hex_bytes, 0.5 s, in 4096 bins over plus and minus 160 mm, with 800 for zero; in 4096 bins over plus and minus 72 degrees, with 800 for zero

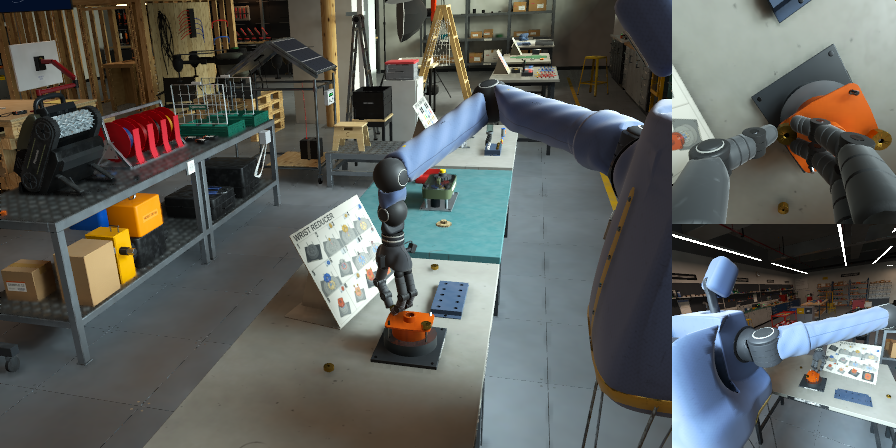R 120 769 1500, 0 100 0, 61 0 -79, 15, tips 0 -19 176, 15 17 177, -15 18 178. Base. Camera 871, -2 33 94, 100 5 0

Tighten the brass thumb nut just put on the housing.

81B80B8007F980AD91FF2800800800800800800800800800800800800
